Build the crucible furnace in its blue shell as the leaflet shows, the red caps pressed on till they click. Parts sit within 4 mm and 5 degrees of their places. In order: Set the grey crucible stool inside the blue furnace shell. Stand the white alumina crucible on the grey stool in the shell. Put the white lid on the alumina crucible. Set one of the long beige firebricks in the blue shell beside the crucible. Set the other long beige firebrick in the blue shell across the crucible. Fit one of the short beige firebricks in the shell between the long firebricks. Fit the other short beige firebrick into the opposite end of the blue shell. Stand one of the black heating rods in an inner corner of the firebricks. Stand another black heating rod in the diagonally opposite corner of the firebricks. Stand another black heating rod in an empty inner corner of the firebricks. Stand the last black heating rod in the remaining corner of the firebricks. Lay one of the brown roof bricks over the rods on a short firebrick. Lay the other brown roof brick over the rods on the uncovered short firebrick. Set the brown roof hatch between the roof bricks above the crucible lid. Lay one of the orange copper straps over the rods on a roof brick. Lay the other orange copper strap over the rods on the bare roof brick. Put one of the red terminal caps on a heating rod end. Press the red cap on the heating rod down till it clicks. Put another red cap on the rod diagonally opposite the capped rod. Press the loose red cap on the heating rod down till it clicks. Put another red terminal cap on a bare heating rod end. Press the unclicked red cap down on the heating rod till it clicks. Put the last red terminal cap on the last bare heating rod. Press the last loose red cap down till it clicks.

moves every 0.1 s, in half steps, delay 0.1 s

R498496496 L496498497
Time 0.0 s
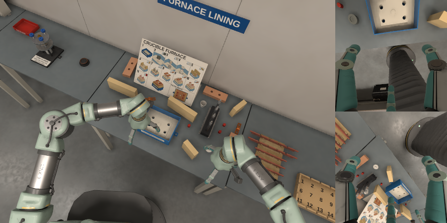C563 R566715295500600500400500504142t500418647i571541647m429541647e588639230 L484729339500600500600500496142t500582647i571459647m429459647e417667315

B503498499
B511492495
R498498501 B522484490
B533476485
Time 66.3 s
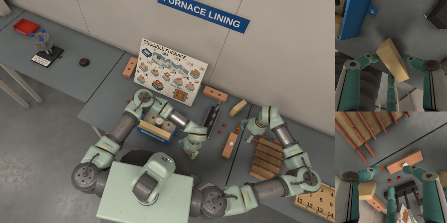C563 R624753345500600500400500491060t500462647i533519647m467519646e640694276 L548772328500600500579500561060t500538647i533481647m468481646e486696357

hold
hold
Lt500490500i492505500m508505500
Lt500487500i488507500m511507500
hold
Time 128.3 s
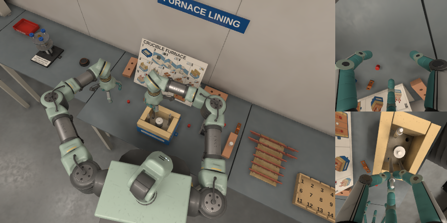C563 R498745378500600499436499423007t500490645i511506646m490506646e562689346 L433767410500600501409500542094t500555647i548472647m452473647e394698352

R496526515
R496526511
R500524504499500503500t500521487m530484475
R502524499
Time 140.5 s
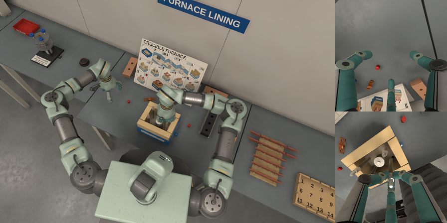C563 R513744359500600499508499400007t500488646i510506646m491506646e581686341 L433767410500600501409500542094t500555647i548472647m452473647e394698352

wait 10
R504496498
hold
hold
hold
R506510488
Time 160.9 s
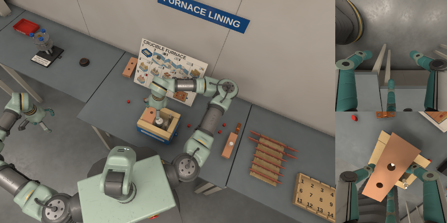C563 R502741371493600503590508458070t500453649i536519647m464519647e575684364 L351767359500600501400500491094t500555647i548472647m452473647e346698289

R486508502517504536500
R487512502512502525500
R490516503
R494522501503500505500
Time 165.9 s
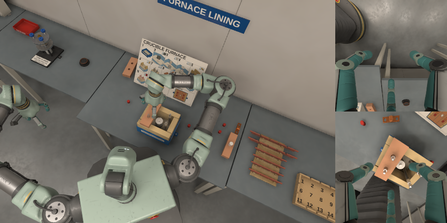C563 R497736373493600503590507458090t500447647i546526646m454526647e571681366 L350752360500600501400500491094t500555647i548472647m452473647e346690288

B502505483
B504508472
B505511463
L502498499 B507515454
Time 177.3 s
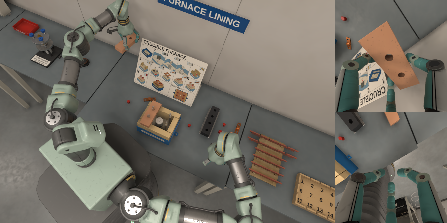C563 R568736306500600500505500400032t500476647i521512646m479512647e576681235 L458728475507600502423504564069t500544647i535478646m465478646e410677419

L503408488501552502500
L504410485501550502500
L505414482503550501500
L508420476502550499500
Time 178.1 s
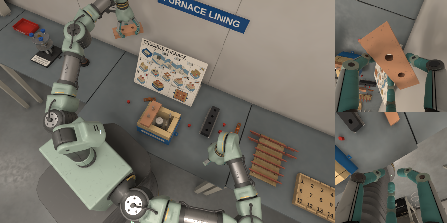C563 R568736305500600500505500400032t500476647i521512646m479512647e576681235 L461703469507600499469503595069t500544647i535478646m465478646e415662415

L530496428500550500500
L528498429500550500500
L531496430500550500500
L531496430500550500500
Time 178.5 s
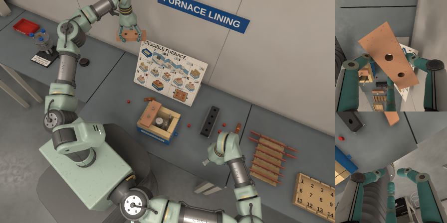C563 R568736306500600500505500400032t500476647i521512646m479512647e576681235 L466703458506600498497503600069t500544647i535478646m465478646e410661415

L531496430500550500500
L529498431500550500500
L529498431500550500500
L529498431500550500500
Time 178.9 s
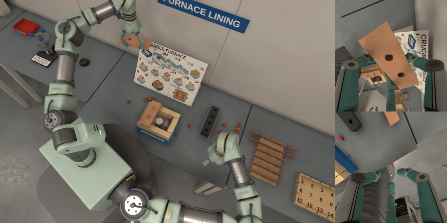C563 R568736305500600500505500400032t500476647i521512646m479512647e576681235 L471703447505600496524502597069t500544647i535478646m465478646e409660414

L529496431500552500500
L529496431499552498500
L529496431499552498500
L529496431499550498500
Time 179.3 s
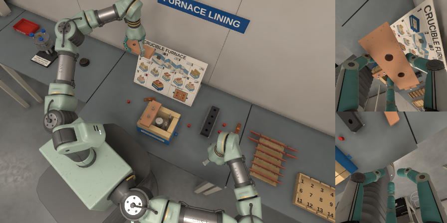C563 R568736305500600500505500400032t500476647i521512646m479512647e576681235 L476703437503600495550502586069t500544647i535478646m465478646e409659414

L529496431500550500500
L529496431500550500500
L531496430502550499500
L531496430499550498500
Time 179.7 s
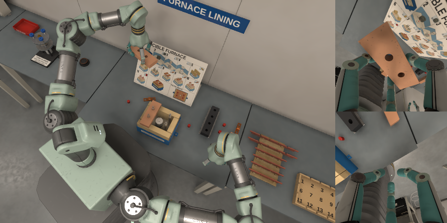C563 R568736305500600500505500400032t500476647i521512646m479512647e576681235 L481703426502600494572502569069t500544647i535478646m465478646e412658414

L530496428499550498500
L532498427499550498500
L531498425499550498500
L533498425500550500500
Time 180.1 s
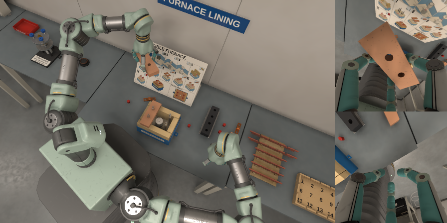C563 R568736305500600500505500400032t500476647i521512646m479512647e576681235 L486702415501600494589502547069t500544647i535478646m465478646e416657413

L533496425500550500500
L534496422500550500500
L533496420499552498500
L534498417499552498500
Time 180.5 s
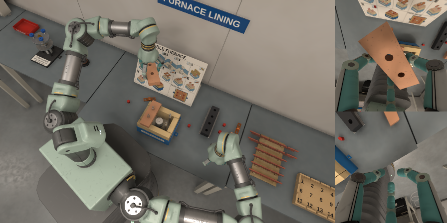C563 R568736305500600500505500400032t500476647i521512646m479512647e576681235 L492702403499600494598502520069t500544647i535478646m465478646e422655411

L536498414499552498500
L538498413499550498500
L540498408499550498500
L542498402499550498500
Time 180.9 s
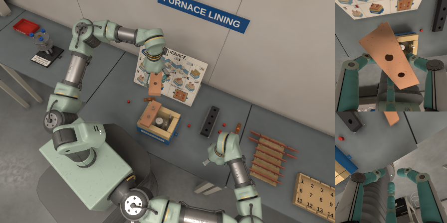C563 R568736305500600500505500400032t500476647i521512646m479512647e576681235 L498703390498600494600501492069t500544647i535478646m465478646e431654409

L545506399499550498500e579504471
L543522400500548500500e582514472
L535558419500534500500
L522596443
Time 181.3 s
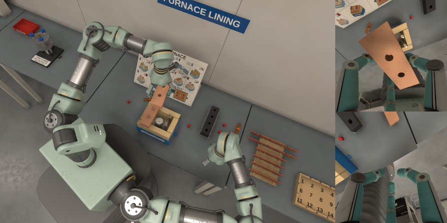C563 R568736305500600500505500400032t500476647i521512646m479512647e576681235 L505704374497600495594501465069t500544647i535478646m465478646e442654404

L511626468
L503636483499502498500
L500628491
L497608495
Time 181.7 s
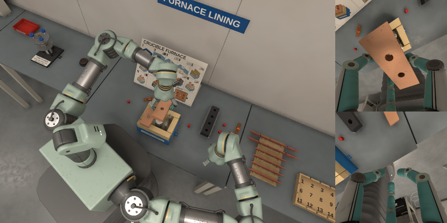C563 R568736305500600500505500400032t500476647i521512646m479512647e576681236 L509721367496600495590501457069t500544647i535478646m465478646e450664405

L496570495
L496536497
L497510499
hold
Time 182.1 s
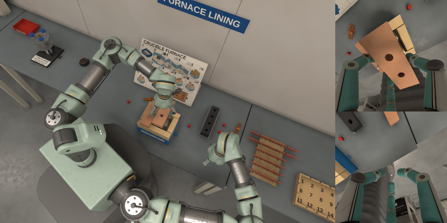C563 R568736305500600500505500400032t500476647i521512646m479512647e576681235 L509736366497600495590501457069t500544647i535478646m465478646e451674407

hold
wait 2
L496498502
L495498503
hold
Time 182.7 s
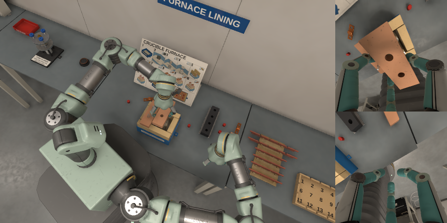C563 R568736305500600500505500400032t500476647i521512646m479512647e576681236 L509736366497600495590501457069t500544647i535478646m465478646e451674407

hold
hold
hold
L497512499
L497524499
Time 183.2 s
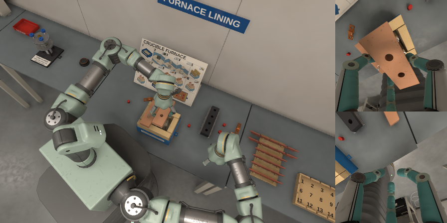C563 R568736305500600500505500400032t500476647i521512646m479512647e576681236 L509736366497600495590501457069t500544647i535478646m465478646e451674407

L497526499
hold
hold
hold
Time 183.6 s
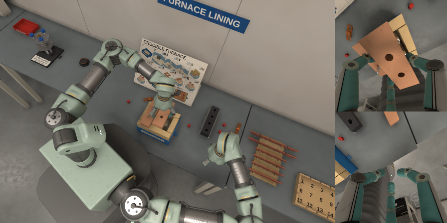C563 R568736305500600500505500400032t500476647i521512646m479512647e576681236 L509740366497600495590501457069t500544647i535478646m465478646e452677407

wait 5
L503500496496500491500
L513506494494500483500
L518512491490500474500
L522514490488500470500
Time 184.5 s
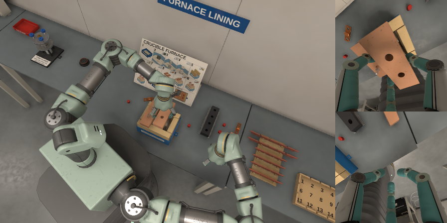C563 R568736305500600500505500400032t500476647i521512646m479512647e576681236 L510741366500600494590497457069t500544647i535478646m465478646e451678408

L518516491491500476500
L512520492
L505522496
L499524498
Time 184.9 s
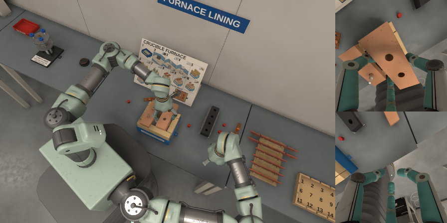C563 R568736305500600500505500400032t500476647i521512646m479512647e576681236 L513744365513598488589483457069t500544647i535478646m465478646e447685411

L496522500
L494520501
L495518503501500502500
L496516500503500505500
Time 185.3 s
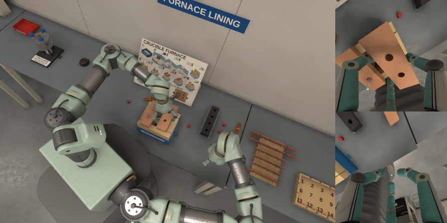C563 R568736305500600500505500400032t500476647i521512646m479512647e576681235 L514748364514598488589482457069t500544647i535478646m465478646e447688411

L501514497507500514500
L505510496511500523500
L505504496510500522500
hold
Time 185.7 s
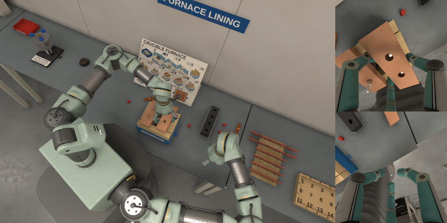C563 R568736305500600500505500400032t500476647i521512646m479512647e576681235 L514751364508599491590489457069t500544647i535478646m465478646e451687409

hold
hold
hold
hold
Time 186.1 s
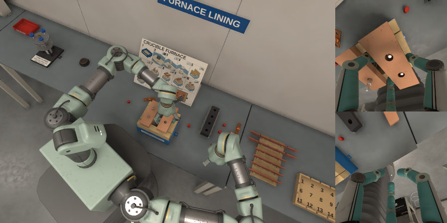C563 R568736305500600500505500400032t500476647i521512646m479512647e576681236 L514751364501600494590496457069t500544647i535478646m465478646e455685407

L499506498501500502500
L501514497503500505500
L503524496503500507500
L504526498504500509500
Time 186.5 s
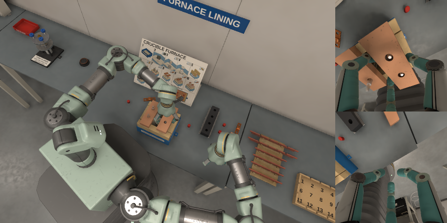C563 R568736305500600500505500400032t500476647i521512646m479512647e576681236 L514752364500600494590497457069t500544647i535478646m465478646e456686406

L501526497503500507500
L499524498503500507500
L499520498
L499516498
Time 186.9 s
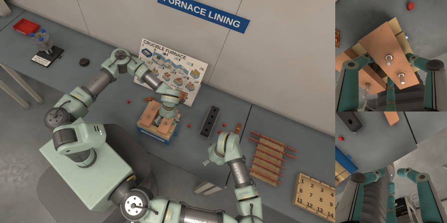C563 R568736305500600500505500400032t500476647i521512646m479512647e576681236 L515757364496600496590502457069t500544647i535478646m465478646e459687404

L497510499
hold
hold
hold
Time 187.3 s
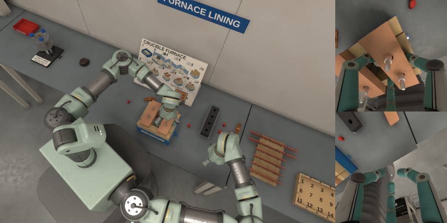C563 R568736305500600500505500400032t500476647i521512646m479512647e576681236 L515759364495600497590504457069t500544647i535478646m465478646e460689404

hold
R512498512500502500500 L497498499t500498500i500501500m500501500
R530502526 Lt500499500i499500500m501500500
R553516546500506500500 Lt500501500i501499500m499499500
R571534561500510500500 L498494501t500502500i502499500m498499500
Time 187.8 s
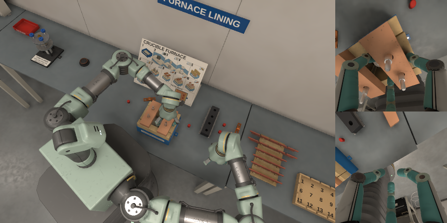C563 R570736307500600500504500400033t500476647i521512646m479512647e576681237 L515760364495600497590503457071t500546647i536477647m464477647e460689404

R585552572500514500500 L498478501t500503500i504499500m496499500
R593562578499518498500 L498454501t500507500i509497500m491497500
R593566580501520497500 L497424499t500507500i509497500m491497500
R593568578501520497500 L493402503t500504500e491444500
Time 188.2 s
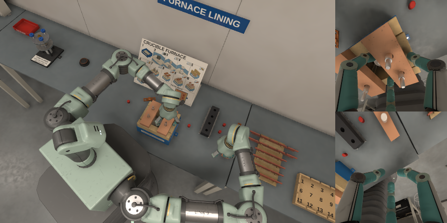C563 R583744317499600499498499400033t500476647i521512646m479512647e578683247 L515757364495600497590503457079t500549647i539475647m460476647e460687404

R592570576501520497500 L477398526i503499500m497499500
R589574575501518497500 L458410556
R583576571501518497500 L439438585501500497500
R574578567502516499500 L426464604
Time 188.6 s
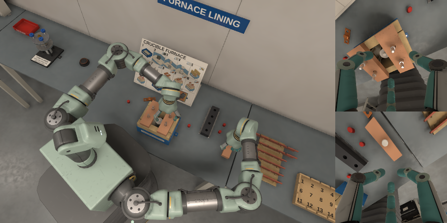C563 R598755329499600499487499401033t500476647i521512646m479512647e579689262 L513743367495600497590503457090t500554647i546473647m454473647e456678405

R555570549502512499500 L419484614
R537558531 L417494615502500499500
R518536514501504497500 L417496615
R507518505 L417498615502500499500
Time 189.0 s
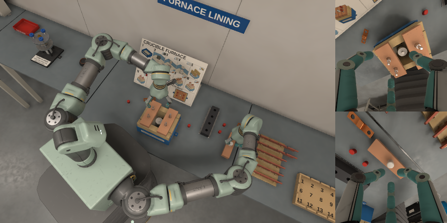C563 R609767338499600499479499402033t500476647i521512646m479512647e577697276 L502738384497600497590502457090t500554647i546473647m454473647e439674413

L417498615
L418498617501500497500
L418498617503500496500
L418498617
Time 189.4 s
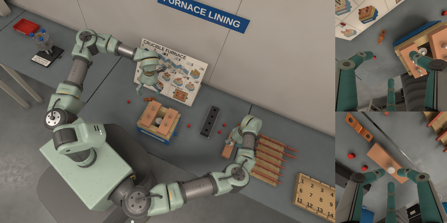C563 R610770339500600500479500402033t500476647i521512646m479512647e576698278 L489738403497600498590502457090t500554647i546473647m454473647e421674417

L418498617
L418498617502500499500
L420504616502500499500
L422516610
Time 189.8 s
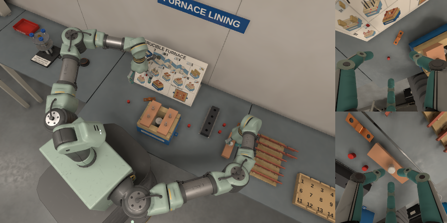C563 R610770339500600500479500402033t500476647i521512646m479512647e576698278 L476738422499600499590501457090t500554647i546473647m454473647e407674418

L433540596504500498500
L446562577
L463570549
L479562526502500499500
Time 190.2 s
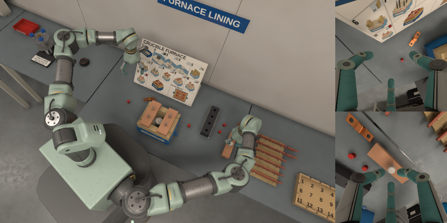C563 R610770339500600500479500402033t500476647i521512646m479512647e576698278 L466744438500600499590500457090t500554647i546473647m454473647e398678418

L491540509
hold
hold
hold
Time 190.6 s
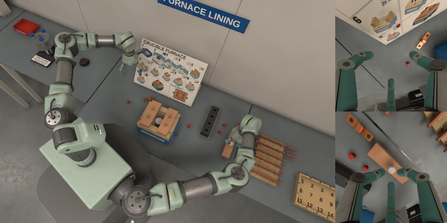C563 R610770339500600500479500402033t500476647i521512646m479512647e576698278 L463752442500600500590500457090t500554647i546473647m454473647e397682419

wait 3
L500498496
L502498495
hold
hold
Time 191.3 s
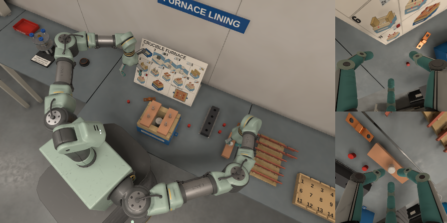C563 R610770339500600500479500402033t500476647i521512646m479512647e576698278 L463752442500600500590500457090t500554647i546473647m454473647e397682419

hold
hold
R498510496
R500524496
R500538496
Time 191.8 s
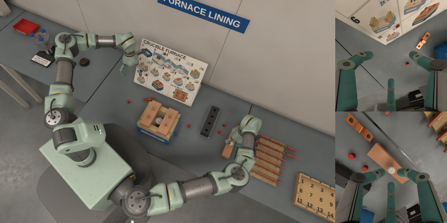C563 R610770339500600500479500402033t500476647i521512646m479512647e576698278 L463752442500600500590500457090t500554647i546473647m454473647e397682419

R501544497
R501540497
R499530498
R498518496
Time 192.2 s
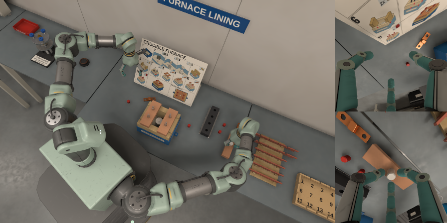C563 R610777339500600500479500402033t500476647i521512646m479512647e575702279 L463752442500600500590500457090t500554647i546473647m454473647e397682419

hold
hold
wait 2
Rt500505500i496498500m504498500
hold
